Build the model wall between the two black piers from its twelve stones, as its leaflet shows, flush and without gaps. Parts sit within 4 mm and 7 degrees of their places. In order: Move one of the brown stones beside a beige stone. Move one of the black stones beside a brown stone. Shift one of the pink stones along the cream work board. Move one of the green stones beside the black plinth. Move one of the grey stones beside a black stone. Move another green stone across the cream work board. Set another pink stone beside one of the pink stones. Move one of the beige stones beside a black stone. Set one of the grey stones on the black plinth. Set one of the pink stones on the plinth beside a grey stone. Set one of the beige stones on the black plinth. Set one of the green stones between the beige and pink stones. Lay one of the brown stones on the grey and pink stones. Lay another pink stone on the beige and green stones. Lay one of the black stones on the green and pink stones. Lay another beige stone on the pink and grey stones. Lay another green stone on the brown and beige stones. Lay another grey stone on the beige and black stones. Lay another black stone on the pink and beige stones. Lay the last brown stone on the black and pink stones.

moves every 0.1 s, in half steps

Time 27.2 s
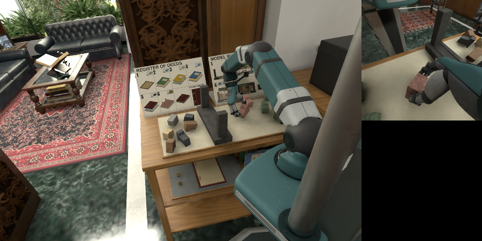C536 R565671485555583488442527423059t515509625i524584626m507582626e563578436

R510510490461448534500
R509514491466460530500
R507522493478476521500
R502528497490490510500
R500520497
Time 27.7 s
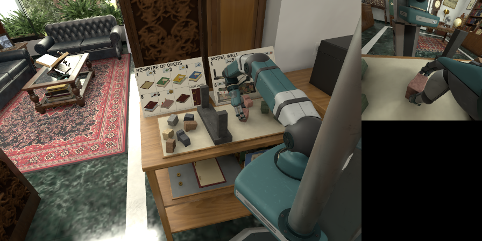C536 R567676483541589483462500408059t515509625i524584626m507582626e564590440

R497508498
R498502499
hold
R500502500500500500500
hold
R500504500t501511500i499494500m500494499
R500502500t500504500i500498500m500498500
R500500500t500499500i500501500m500501500
R502496501t500497500i500503500m500503500
R502490501t500495500i500505500m500505500
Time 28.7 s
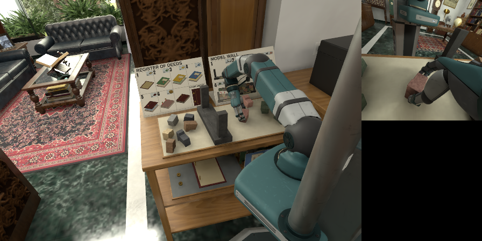C536 R566676483541589483462500408062t516507625i524585626m507583626e564591440

R509466504t499487499i500514499m500517499
R521444508501500506500t499490500i500511500m500514500
R557440521504498515500m500508500
R591450535507494527500t500499500
R612466543510488534500
